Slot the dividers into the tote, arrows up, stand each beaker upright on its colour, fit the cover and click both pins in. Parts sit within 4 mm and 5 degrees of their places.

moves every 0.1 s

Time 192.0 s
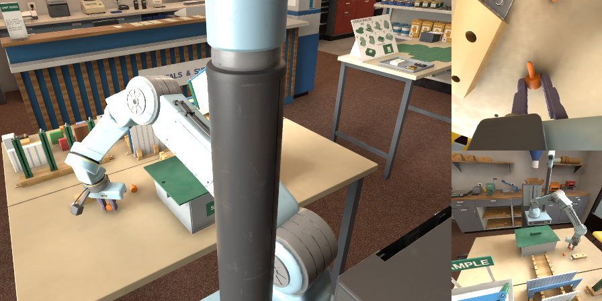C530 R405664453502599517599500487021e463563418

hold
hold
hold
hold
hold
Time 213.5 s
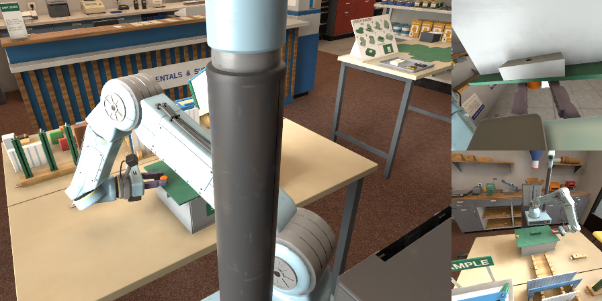C530 R457633443591516539461500592032e455558405

hold
R499495498
R498489497
R492479495
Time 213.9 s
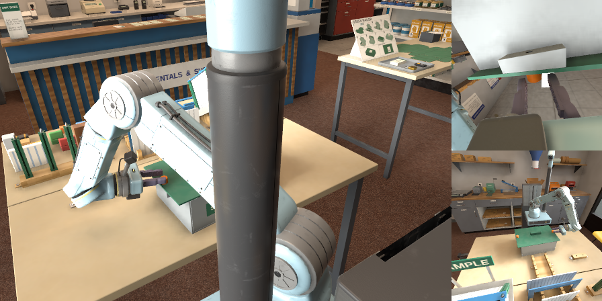C530 R456630442591516539461500592032e456557404

R486472494
R482469492e499485482
R481471492
R485479494500500500500
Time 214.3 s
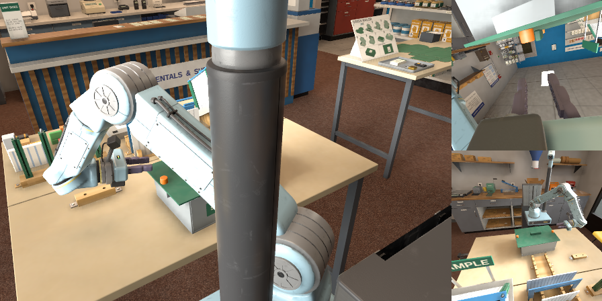C530 R450618439591516539461500592032e455551396

R490487496
R496494499
hold
hold
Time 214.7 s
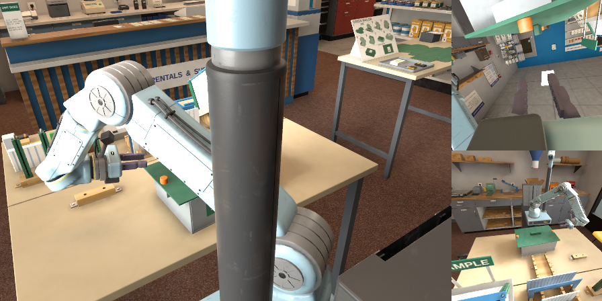C530 R447614438591517539460500592032e455549393

hold
hold
hold
hold
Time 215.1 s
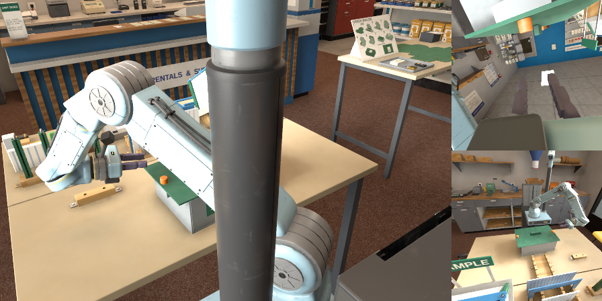C530 R447614438591516539460500592032e454549393

hold
hold
hold
hold
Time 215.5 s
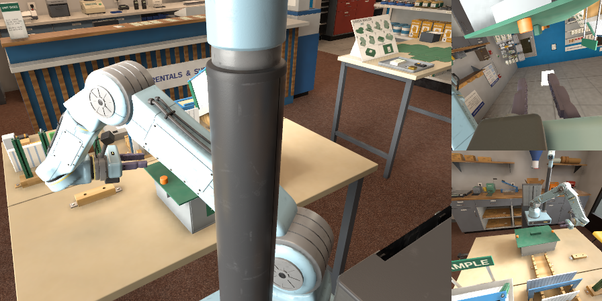C530 R447614438591516539460500592032e454549393

done
